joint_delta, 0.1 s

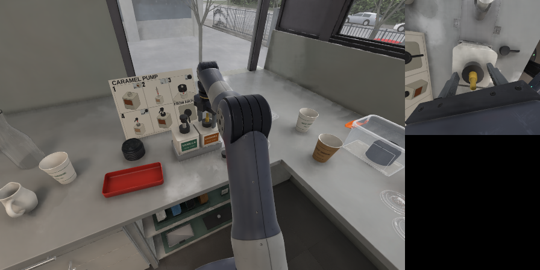R joints -1 46 42 0 91 52, 642 10 137, 1 0 -100, -77 -63 0, 68. Torso joints 454. Base. Head -10 40. Camera 25 139 590, 75 -13 -64, -17 -98 0

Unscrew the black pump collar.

R500498504500498500500 B500500500
